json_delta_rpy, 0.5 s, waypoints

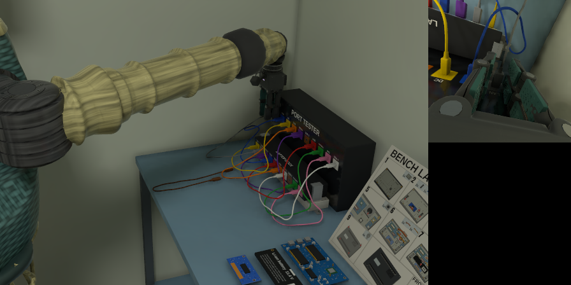R 1025 -224 154, 0 0 -100, 61 79 0, 24. Base. Camera -470 -927 862, 76 47 -45, 53 -85 2

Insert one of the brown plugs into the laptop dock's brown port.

{"arm": {"position": {"x": -33.8, "y": -0.5, "z": 33.0}, "rotation": {"roll": 0.0, "pitch": 0.1, "yaw": -0.1}}}
